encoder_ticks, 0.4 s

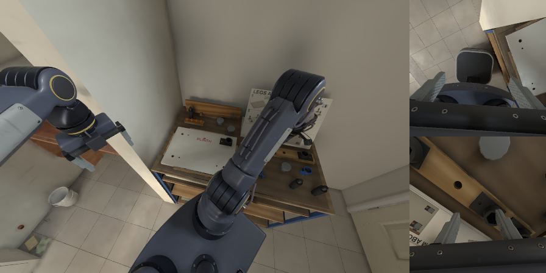R joints 90 21 -10 91 15 48 -93, 23 -659 97, 7 -3 -100, 26 97 -1, 60. L joints -44 25 0 80 -14 89 47, 377 -15 366, 0 0 -100, 0 -100 0, 110. Torso joints 580. Base. Head -46 52. Camera 23 -57 726, 42 -44 -79, -73 -69 0
3070,2284,1932,3086,2218,2594,994,60,1545,2331,2053,2960,1886,3066,2578,110,580,0,0,2048,1519,2641

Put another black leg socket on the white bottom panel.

3172,2363,1864,2911,2335,2695,1179,60,1545,2331,2053,2960,1886,3066,2578,110,580,0,0,2048,1520,2640
